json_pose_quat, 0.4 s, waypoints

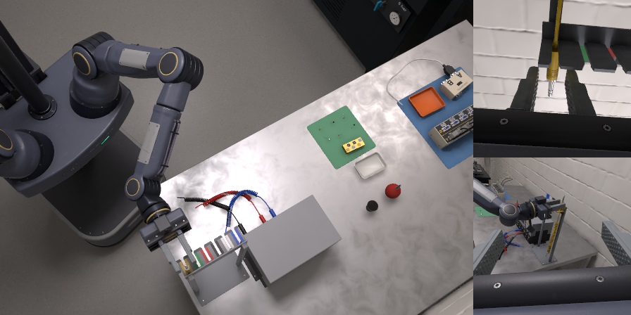R 278 -326 488, 77 64 -7, 62 -72 30, 110. L 677 -69 360, 94 -30 18, 30 95 0, 30. Base. Camera 824 -125 1444, -20 29 -94, 75 66 4
{"right": {"position": [0.278, -0.326, 0.488], "rotation": [0.130, -0.642, -0.350, -0.669], "gripper": 0.110}, "left": {"position": [0.677, -0.069, 0.360], "rotation": [0.760, 0.100, 0.631, -0.117], "gripper": 0.030}, "base": [0.000, 0.000, 0.000]}

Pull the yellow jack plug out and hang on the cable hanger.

{"right": {"position": [0.279, -0.326, 0.488], "rotation": [0.130, -0.642, -0.350, -0.670]}, "left": {"position": [0.672, -0.068, 0.360], "rotation": [0.761, 0.099, 0.630, -0.117]}, "base": [0.000, 0.000, 0.001]}
